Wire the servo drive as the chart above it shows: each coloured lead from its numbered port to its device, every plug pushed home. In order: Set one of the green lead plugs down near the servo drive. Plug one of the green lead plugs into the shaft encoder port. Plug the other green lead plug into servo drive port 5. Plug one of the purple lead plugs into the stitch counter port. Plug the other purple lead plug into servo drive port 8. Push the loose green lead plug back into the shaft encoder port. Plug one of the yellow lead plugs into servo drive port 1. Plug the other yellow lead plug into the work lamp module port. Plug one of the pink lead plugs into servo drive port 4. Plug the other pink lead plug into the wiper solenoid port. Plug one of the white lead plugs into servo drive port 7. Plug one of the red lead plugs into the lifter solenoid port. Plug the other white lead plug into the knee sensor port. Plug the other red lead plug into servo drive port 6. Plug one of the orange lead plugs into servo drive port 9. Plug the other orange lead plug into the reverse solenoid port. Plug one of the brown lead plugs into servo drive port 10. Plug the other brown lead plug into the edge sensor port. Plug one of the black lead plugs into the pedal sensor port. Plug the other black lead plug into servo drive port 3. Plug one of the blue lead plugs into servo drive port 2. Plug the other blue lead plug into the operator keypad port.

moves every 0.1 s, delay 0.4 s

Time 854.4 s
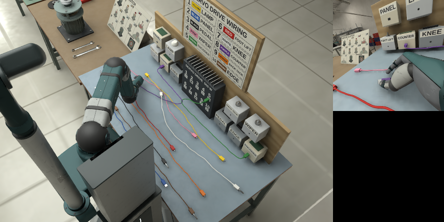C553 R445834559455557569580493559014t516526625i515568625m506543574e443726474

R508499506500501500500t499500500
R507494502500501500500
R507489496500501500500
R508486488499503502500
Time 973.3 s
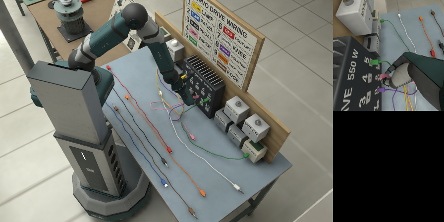C553 R536800496546565560520559421004t515534625i515561626m507545564e468669487

R508500505
R507500504500499500500
R506500504500499500500
R504500503
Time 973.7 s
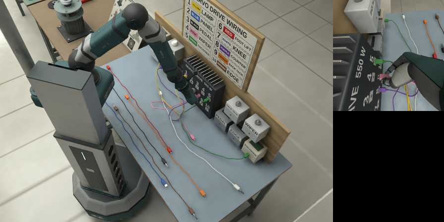C553 R539799498539569561524556421004t515534625i515561626m507545564e469670488

R503500502i502490497
Rt502510497i502489496
R502500502t503511497i502487496m500500499
R502500502t503513496i502486496
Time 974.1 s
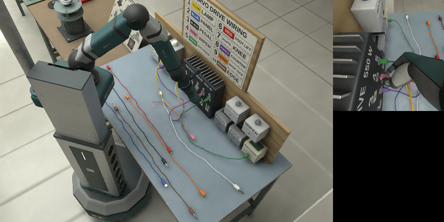C553 R542799499537569562525556421003t514534625i515561626m507545564e470671488

Rt504515495i503485495
Rt504516495i503483494
hold
hold
